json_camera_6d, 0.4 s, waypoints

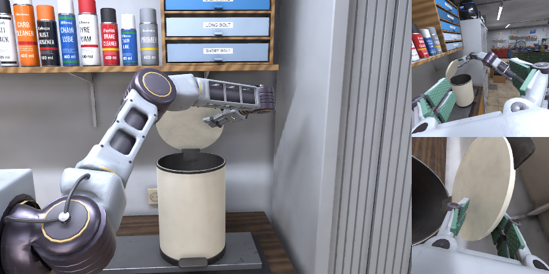R 28 -82 1177, -64 14 75, 32 -85 43, 56. L -576 -173 706, 97 2 24, 24 -2 -97, 112. Camera 709, -1 -98 -22
{"right": {"position": [0.028, -0.082, 1.177], "rotation": [-0.697, -0.515, -0.499, 0.318, -0.846, 0.428], "gripper": 0.056}, "left": {"position": [-0.576, -0.173, 0.706], "rotation": [0.019, -0.999, 0.026, 0.240, -0.021, -0.971], "gripper": 0.112}}

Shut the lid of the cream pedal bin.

{"right": {"position": [0.016, -0.053, 1.104], "rotation": [-0.763, -0.282, -0.582, 0.152, -0.953, 0.262], "gripper": 0.048}, "left": {"position": [-0.579, -0.172, 0.705], "rotation": [0.017, -1.000, 0.025, 0.240, -0.020, -0.971], "gripper": 0.112}}
